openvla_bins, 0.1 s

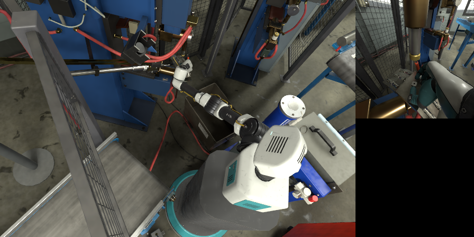R 24 -368 1559, -37 -13 92, 81 -53 25, 12, tips 18 28 107, 17 66 108, 6 44 73, -10 41 63, -21 39 58. Camera 2114, 9 -43 -90

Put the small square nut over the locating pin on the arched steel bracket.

128 128 128 128 128 128 32 128 128 128 128 128 128 128 128 128 128 127 128 128 128 128
